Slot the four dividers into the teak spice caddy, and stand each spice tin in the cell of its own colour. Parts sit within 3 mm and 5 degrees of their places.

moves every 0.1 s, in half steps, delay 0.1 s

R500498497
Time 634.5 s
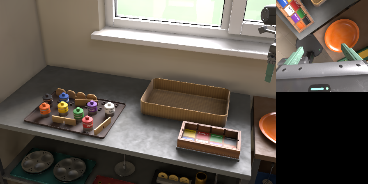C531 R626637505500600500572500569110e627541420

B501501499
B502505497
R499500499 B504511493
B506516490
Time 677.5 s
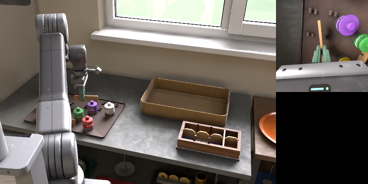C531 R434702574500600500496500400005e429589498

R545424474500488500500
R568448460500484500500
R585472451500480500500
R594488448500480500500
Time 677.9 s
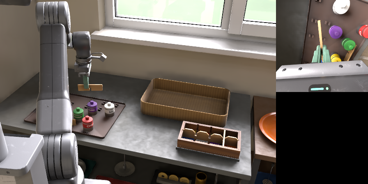C531 R445685567500600500506500400005e437575489

R594494448499478499500
R592498447499476499500
R592498447500476500500
R594498445500476500500
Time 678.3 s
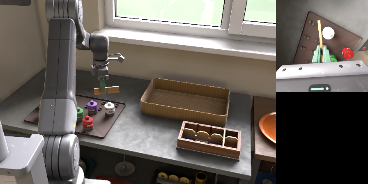C531 R466684556500600500523500403005e448569484

R594498445501474499500
R592500447500474497500
R592498447499474499500
R592498447500474500500
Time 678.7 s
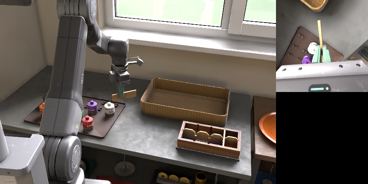C531 R484684545500600501540501408005e456566480

R592498447500472500500
R591498448499472499500
R591498448499472499500
R591498446500472500500
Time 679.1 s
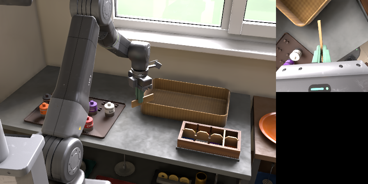C531 R504684534500600500558500419005e467565475

R591498446501474499500
R592500447500474497500
R592500447499474499500
R591498448500474500500
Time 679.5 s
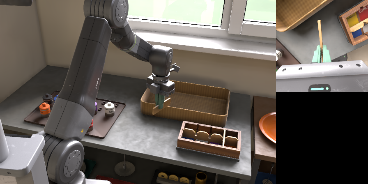C531 R528684520500600500576500435005e481565469

R591496448501474499500
R589500447499476499500
R589502447499476499500
R589506447500476500500
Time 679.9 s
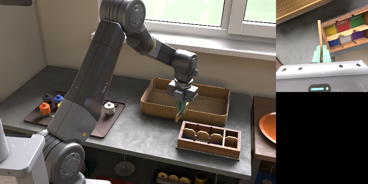C531 R548685509500600500587500450005e492568465

R589510447501478499500
R582522451500480497500
R571532460499482499500
R545538474500488500500
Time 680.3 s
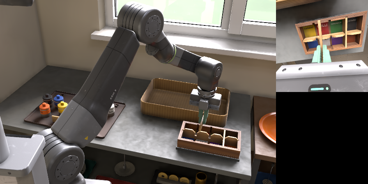C531 R567689498500600500594500465005e504575462

R518536487501494499500
R503520494
R499504499
hold
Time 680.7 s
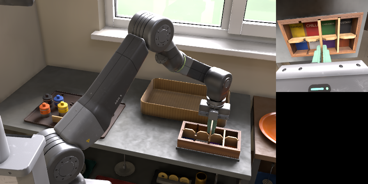C531 R572695495500600500595500470005e507578462

hold
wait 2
R496498499
hold
R496496499
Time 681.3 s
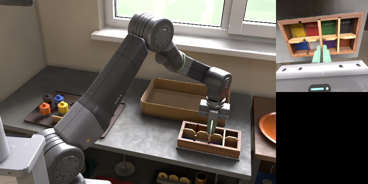C531 R572695495500600500595500470005e507578462

hold
hold
hold
R499506499
R499512499
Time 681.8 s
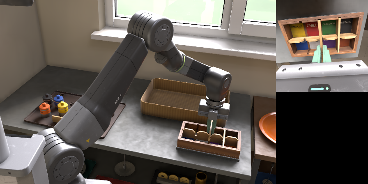C531 R572695496500600500595500470005e507578462

R499512499
R499508499
R499508499
R499508499
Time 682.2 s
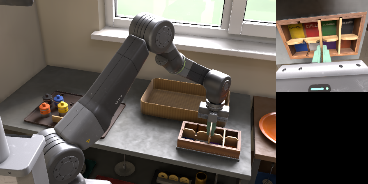C531 R572698496500600500595500470005e508580463

R499506499
hold
hold
hold
R497506500
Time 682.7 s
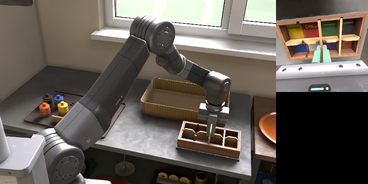C531 R572699496500600500595500470005e509580463

R497514500
R499520499
R497522497
R497520497
